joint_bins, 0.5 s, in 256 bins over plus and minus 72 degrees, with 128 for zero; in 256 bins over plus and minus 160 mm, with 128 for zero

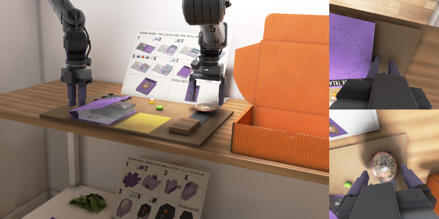R joints -4 5 -11 82 -17 -77 29, 379 -186 62, 0 0 -100, 0 -100 0, 94. L joints 47 39 -125 99 -28 -41 -42, 180 212 37, 0 0 -100, 0 100 0, 29. Torso joints 757. Base. Camera -810 -559 376, 88 39 -28, 42 -91 3

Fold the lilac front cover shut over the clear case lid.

128 128 128 128 128 128 128 255 127 126 128 126 129 128 128 79 128 128 128 128
